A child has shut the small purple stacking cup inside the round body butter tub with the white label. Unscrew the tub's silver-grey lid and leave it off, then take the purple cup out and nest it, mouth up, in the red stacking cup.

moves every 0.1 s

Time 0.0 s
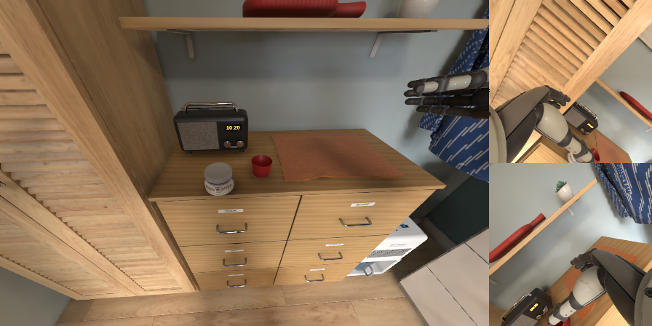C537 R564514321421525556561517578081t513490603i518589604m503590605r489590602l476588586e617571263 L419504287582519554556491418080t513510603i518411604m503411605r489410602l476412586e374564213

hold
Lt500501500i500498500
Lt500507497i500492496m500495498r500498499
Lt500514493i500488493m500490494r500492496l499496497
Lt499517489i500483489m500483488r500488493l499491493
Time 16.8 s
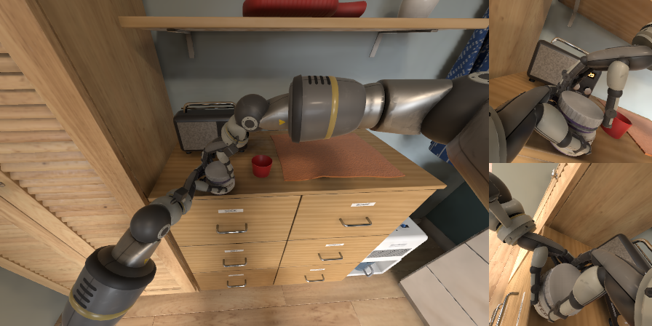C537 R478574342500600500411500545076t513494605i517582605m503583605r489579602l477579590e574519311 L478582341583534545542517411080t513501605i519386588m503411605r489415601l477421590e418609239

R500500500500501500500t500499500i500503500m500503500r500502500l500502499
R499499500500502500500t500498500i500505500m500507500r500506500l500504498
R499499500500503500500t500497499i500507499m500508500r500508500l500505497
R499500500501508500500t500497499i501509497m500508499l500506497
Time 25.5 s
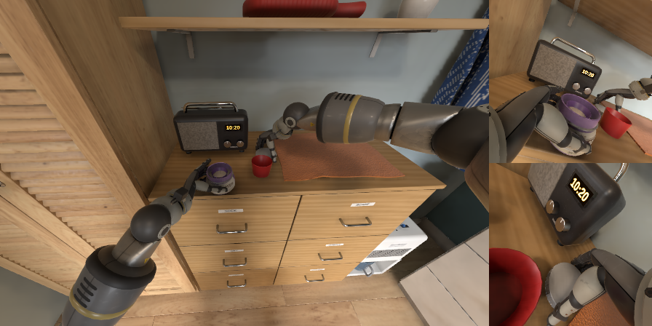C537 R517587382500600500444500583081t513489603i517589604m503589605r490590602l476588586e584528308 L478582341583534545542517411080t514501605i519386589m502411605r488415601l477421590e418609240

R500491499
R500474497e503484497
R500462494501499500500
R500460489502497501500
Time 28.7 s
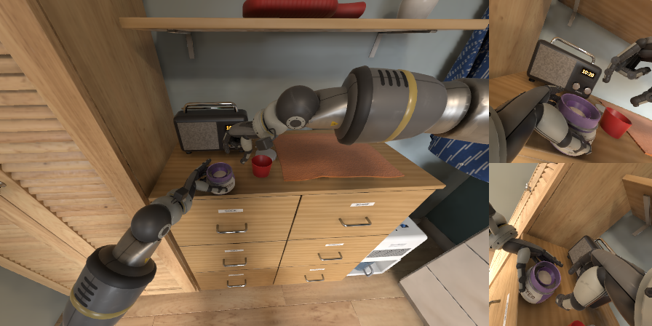C537 R488562341479597513419475553024t513514604i513565605m505536562r492534556l482532551e593520302 L478582342583534545542517411080t514501605i519386589m502411605r488415601l477421590e418609240

R479507487504492504500t500506499i500492499m500500499r500500499l500501499e492505507
R489504494t500499500i499500500m500501500r500501500
Rt500505500i500495500
Rt500498501i500502501m500500501r500500501
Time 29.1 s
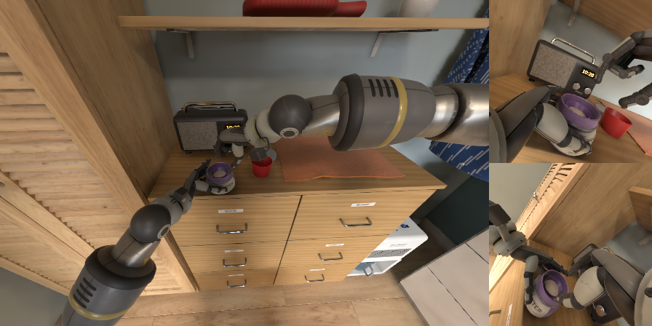C537 R485563339476596514417472549020t513517604i513561605m505537562r492534555l482533550e591520303 L478582341583534545542517411080t514501605i519386589m502411605r488415601l477421590e418609239

Rt500499500
R500507500
R500519499
R500526499
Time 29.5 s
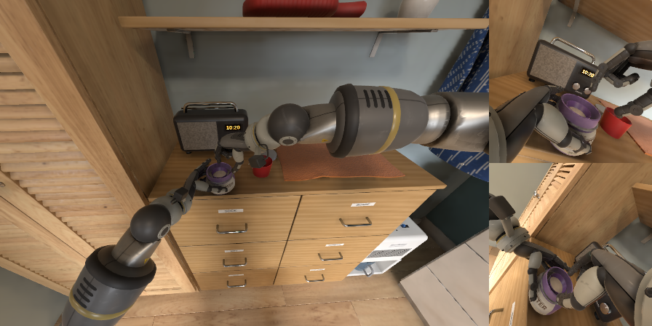C537 R485569338476596514417472549022t513515604i513563606m505537563r492534556l482533550e591524304 L478582341583534545542517411080t514501605i519386589m502411605r488415601l477421590e418609239

R500527500
R499523501
R499519500
R500513500
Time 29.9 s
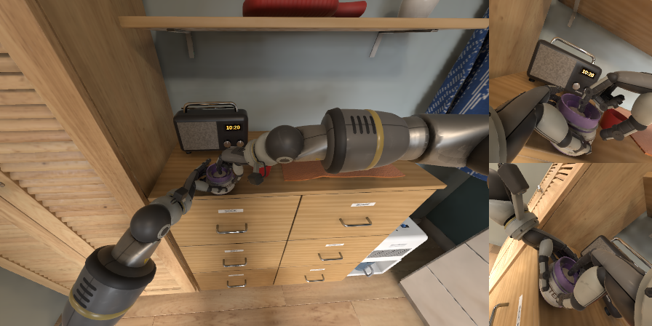C537 R485577339476596514418472549022t513515604i513563606m505537563r492534556l482533550e591529304 L478582341583534545542517411080t514501605i519386589m502411605r488415601l477421590e418608239

hold
R500501500
hold
hold
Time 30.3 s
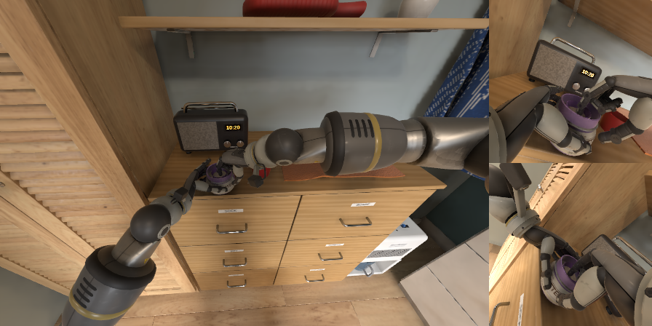C537 R485578339476596514418472549022t513515604i513563606m505537563r492534556l482533550e591530304 L478582341583534545542517411080t514501605i519386589m502411605r488415601l477421590e418609239

R501500499t500503500i500496499
R502500499t500505500i500494499
R502500499i500495500
R502500499t500504500i500496500
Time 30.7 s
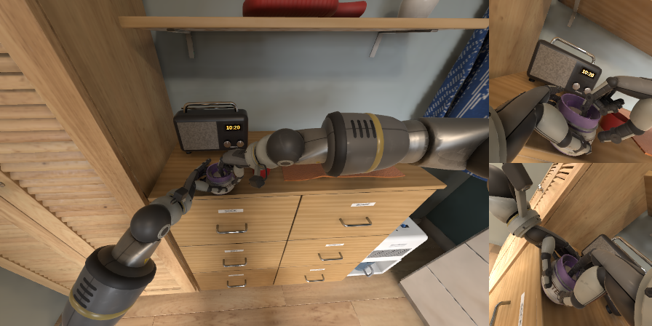C537 R486578338476596514418472549015t513519604i513558605m505536563r492534556l482533550e592530304 L478582341583534545542517411080t514501605i519386589m502411605r488415601l477421590e418609239

R502500499t500504500i500496500
R502500499i500495500
R502500499t500504500i500496500
R501500499t500504500i500496500
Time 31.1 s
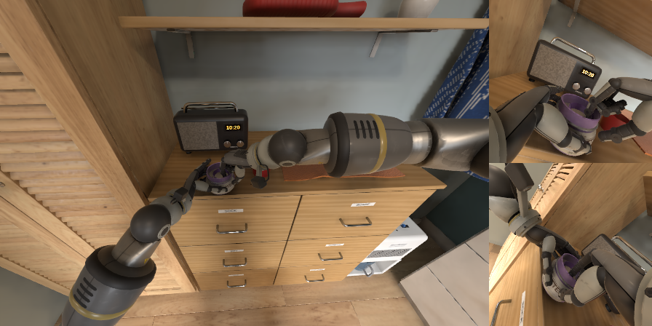C537 R487578338476596514418472549009t513523604i513553605m505536563r492534556l482533550e592530303 L478582341583534545542517411080t514501605i519386589m502411605r488415601l477421590e418609239

R501500499t500504500i500495500
R501500499t500504500
R501500499t500504500i500500499
R501500499t500504500i500500499
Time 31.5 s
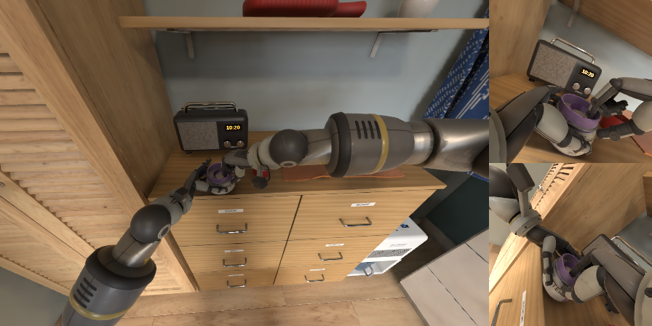C537 R487578338476596514418472549004t513528604i513552605m505537563r492534556l482533550e593530303 L478582341583534545541517411080t514501605i519386589m502411605r488415601l477421590e418609239

Rt500504500
Rt500504500i500501500
Rt500504500
Rt500504500
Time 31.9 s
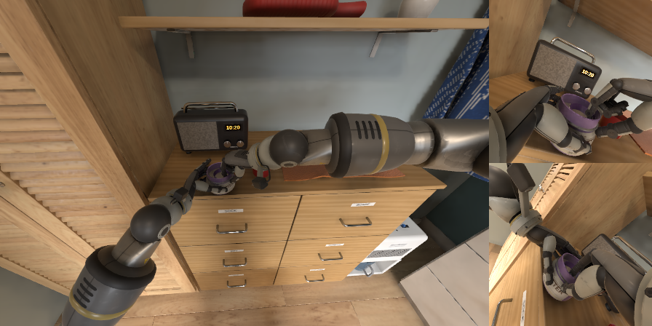C537 R487578338476596514418472549000t513533605i513554605m505537563r492534556l482533550e593530303 L478582341583534545542517411080t514501605i519386589m502411605r488415601l477421590e418609239

Rt500504500
R500499500t500501500i500498500r500500499
R500496500t500505498i501493498m500500498r500500498
R500494500t501509496i502489497m500500497r500500497l500500498
R499493500t501510495i502488496
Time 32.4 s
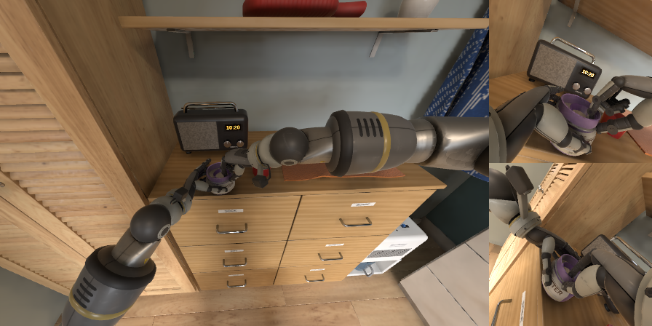C537 R487577338476596514418472549000t513536604i513552605m505537561r492534554l482533549e593529303 L478582341583534545542517411080t514501605i519386589m503411605r488415601l477421590e418609239

R499493500t501508496m500500497r500500497
R500492500t500508497m500500497l501500498
R500491500r500500498
R499491500m500500497r500500498l501500498
